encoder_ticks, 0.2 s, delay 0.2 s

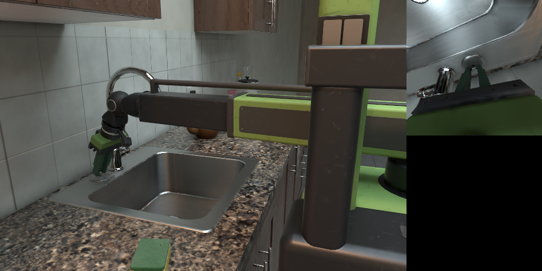R joints -83 248 0 -64 1, 158 875 202, 6 44 -90, -99 13 0, 20. Torso joints 672. Camera -652 177 597, 89 36 -27, 37 -93 -2
1103,248,2044,1325,2056,20,672

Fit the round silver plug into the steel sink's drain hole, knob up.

1103,247,2044,1325,2056,0,689
